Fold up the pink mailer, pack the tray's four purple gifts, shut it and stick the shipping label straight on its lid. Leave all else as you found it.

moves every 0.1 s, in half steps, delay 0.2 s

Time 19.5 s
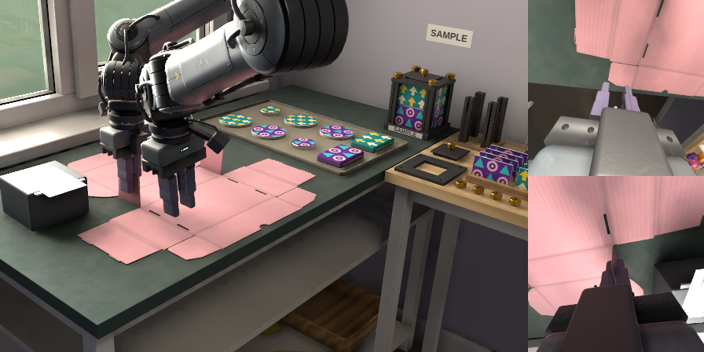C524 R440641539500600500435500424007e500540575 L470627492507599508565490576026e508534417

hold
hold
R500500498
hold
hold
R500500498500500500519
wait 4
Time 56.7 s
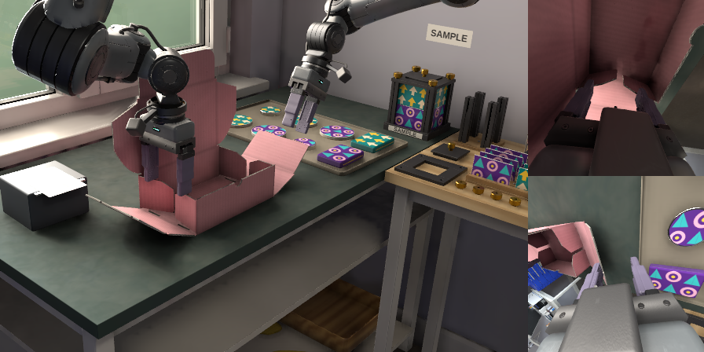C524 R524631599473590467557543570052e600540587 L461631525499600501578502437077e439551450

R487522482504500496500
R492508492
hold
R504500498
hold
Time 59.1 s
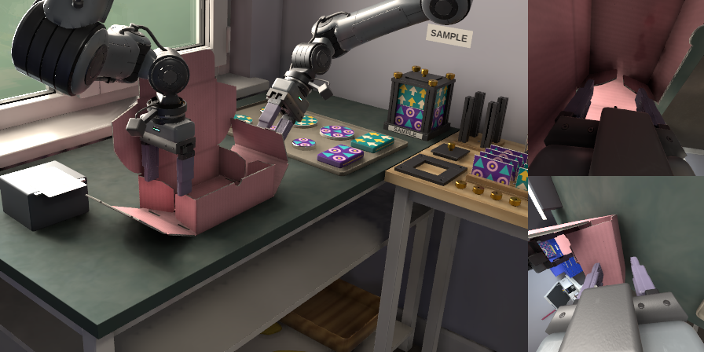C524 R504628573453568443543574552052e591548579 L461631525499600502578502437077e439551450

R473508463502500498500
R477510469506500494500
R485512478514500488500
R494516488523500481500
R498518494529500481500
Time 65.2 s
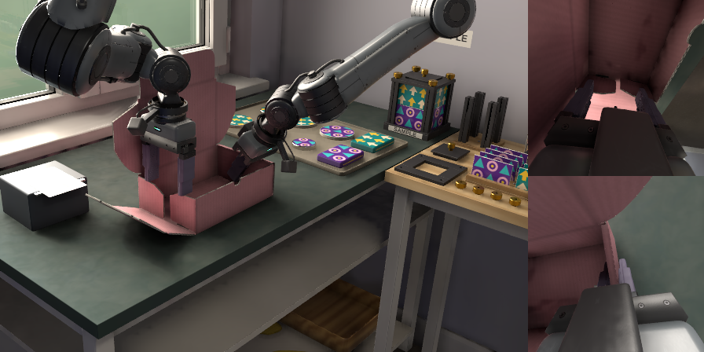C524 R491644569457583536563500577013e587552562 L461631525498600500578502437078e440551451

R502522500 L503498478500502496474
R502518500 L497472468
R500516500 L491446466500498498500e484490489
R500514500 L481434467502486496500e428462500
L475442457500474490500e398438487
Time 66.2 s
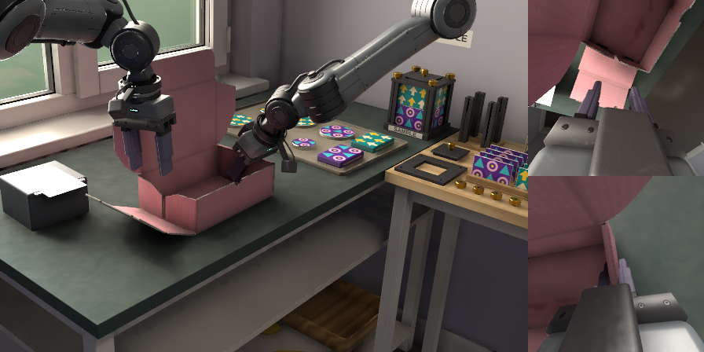C524 R491644570456583536563500577013e587552563 L454618509513599504594489468052e421533435

L467508463503440476500
L465508463503442476500
L465508463503440476500
L465508465503440476500
L465508465503442476500
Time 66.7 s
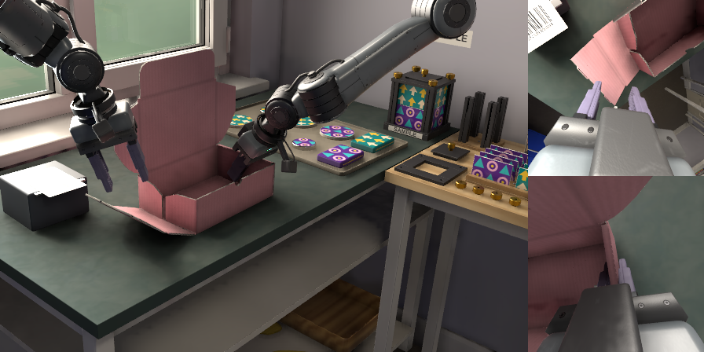C524 R491644570456583536563500577013e587552563 L445620499530593519591466523052e422521417

L463512465503442478500
L463520463499444482500
L465550461488460496500
L471576467478480513500
L492574492479494517500
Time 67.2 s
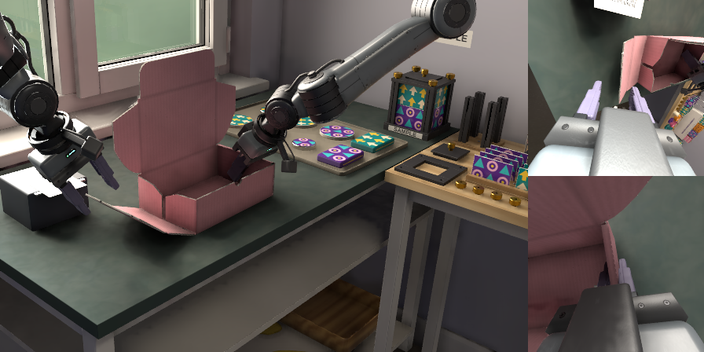C524 R491644570457583536563500577013e587552563 L435624489532587537559451565052e425514409

L510558514484498513500
L517538521492500506500
L517520517496502504500
L506508510
hold
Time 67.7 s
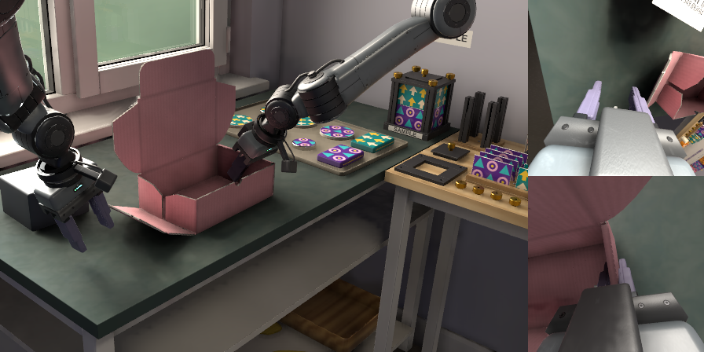C524 R491644570456583536563500577013e587552563 L435640490521594526559466574052e430526415

hold
hold
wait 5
L504486504508500494500
L508472512516500485500
L517462521521500481500
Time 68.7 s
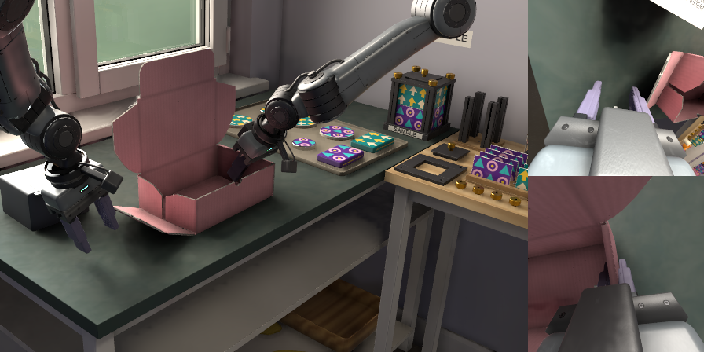C524 R491644570456583536563500577013e587552562 L436639492522593528559464573052e430525415

L527458535525500481500
L537462545523500481500
L542468551521500481500
L546478557521500481500
L548488558523500481500
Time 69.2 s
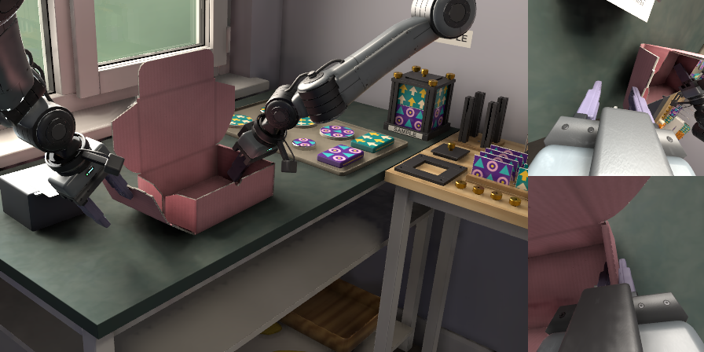C524 R491644570457583536563500577013e587552563 L444629502537580546550440562052e430524414

L548498558521500481500
L546506555519500483500
L540508547512500492500
L533508541
L529508535498500502500e507520522
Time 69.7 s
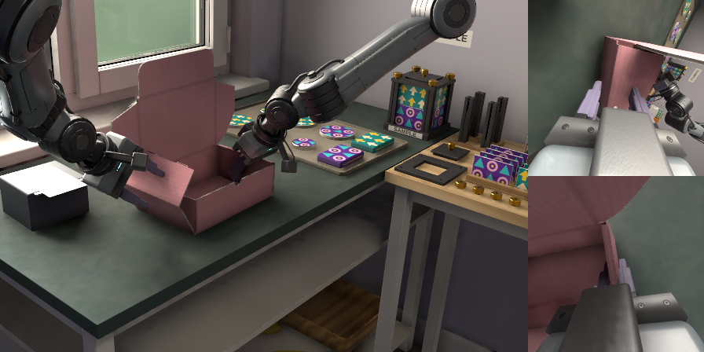C524 R491644570457583536563500577013e587552562 L457628517548564560540423550052e435534420

L525510529494500504500
L517512519484500513500
L508514512477500519500
L504516506475500525500
L500518504477498529497
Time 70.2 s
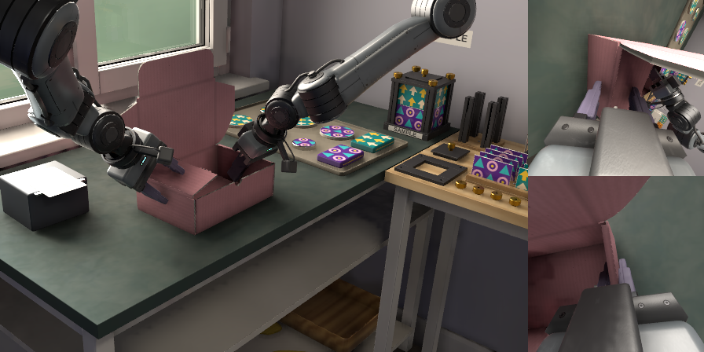C524 R491644570457583536563500577013e587552563 L463631525542574553546432557052e437539425

L498518504481498531500
L496520504483498533492
L494522504485496536500
L490524502487496536484
L488522502491494536500
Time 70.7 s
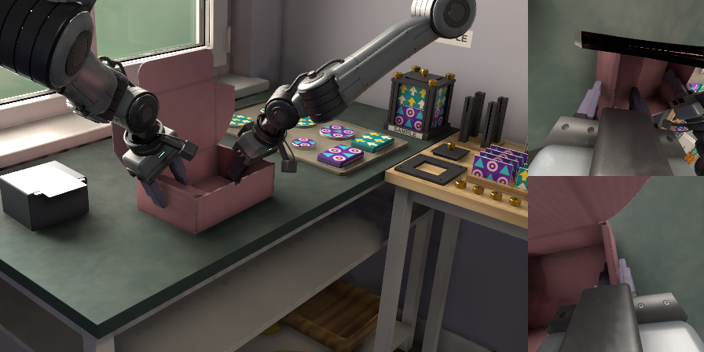C524 R491644570457583536563500577013e587552563 L462636526516591538561460568046e441543428

L488524508495494536492
L486522504497492538500
L486520506501492538490
L480520503505492538500e505522542
L478518507507492536500
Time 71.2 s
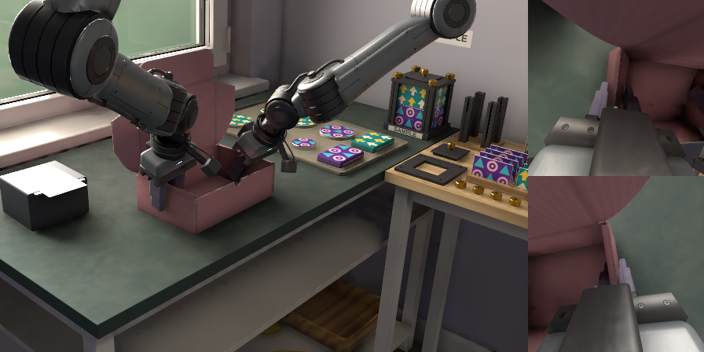C524 R491644570457583536564500577013e587552562 L459641526481593532566488574024e446547432

L478514507509492534500
L478510503511494530490
L482506501507496518485
L486504502502498508500
L488502504
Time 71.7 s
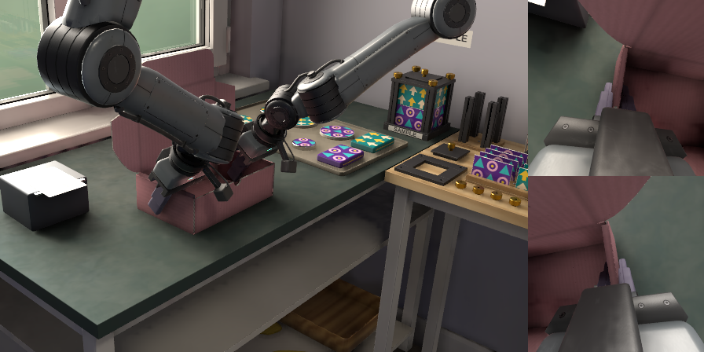C524 R491644570457583536564500577013e587552562 L456642526457583536563499578014e451552441

L488500504
hold
hold
hold
hold
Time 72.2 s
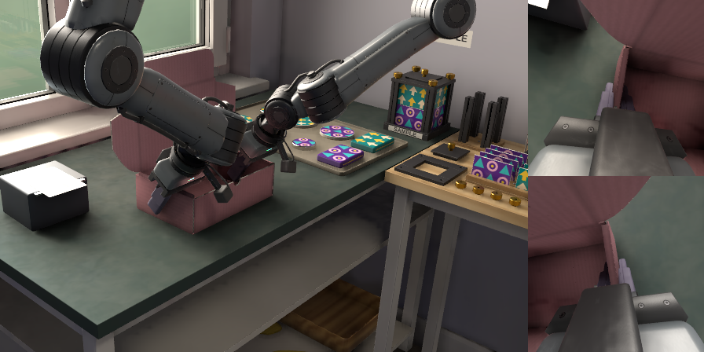C524 R491644570457583536564500577013e587552562 L456642526457583536563500578013e451552441

hold
hold
hold
hold
hold
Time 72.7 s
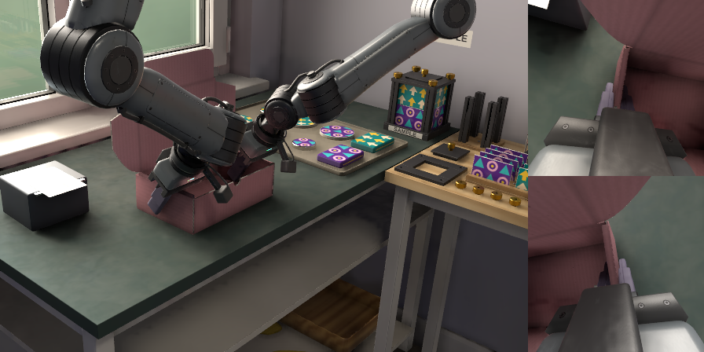C524 R491644570457583536564500577013e587552562 L456642526456583536563500578013e451552441

hold
hold
hold
hold
L490504502
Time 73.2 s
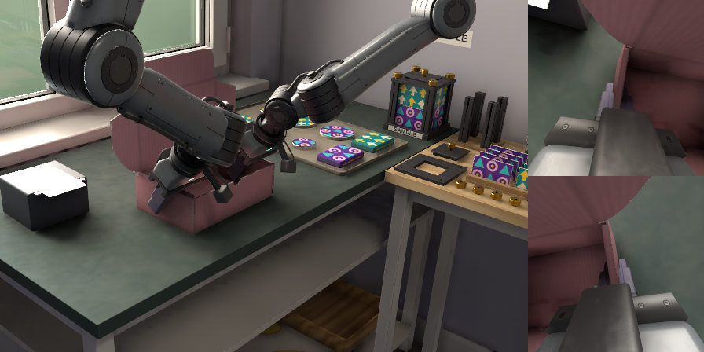C524 R491644570457583536564500577013e587552562 L456643526456583536563500577013e451552441

L490510502
L490516502
L490522502
L490526502
L492530502
